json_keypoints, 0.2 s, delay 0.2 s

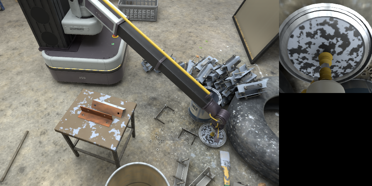R 885 -577 18, 1 0 -100, -100 -6 -1, 0. Camera 516 -1194 1091, -7 64 -76, 100 10 -1
{"arm": {"points": [884.0, -577.6, 138.0, 894.7, -576.7, 18.1, 874.7, -577.9, 18.0]}}

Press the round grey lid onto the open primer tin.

{"arm": {"points": [870.2, -586.2, 201.4, 880.8, -585.3, 81.5, 860.8, -586.4, 81.4]}}
